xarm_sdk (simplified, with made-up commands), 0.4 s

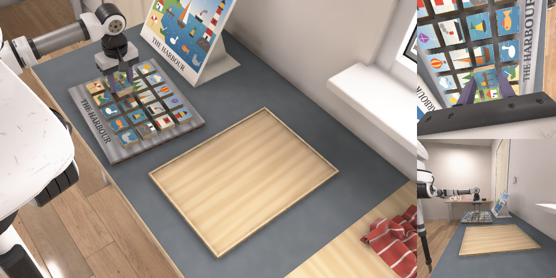R 621 298 77, 0 -1 -100, -99 17 0, 44. Base. Camera 100 -552 982, 47 44 -76, 71 -71 3
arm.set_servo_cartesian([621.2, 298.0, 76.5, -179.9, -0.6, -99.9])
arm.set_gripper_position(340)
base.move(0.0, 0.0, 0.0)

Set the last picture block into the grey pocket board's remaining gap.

arm.set_servo_cartesian([621.7, 314.5, 51.1, -179.9, -0.1, -103.4])
arm.set_gripper_position(263)
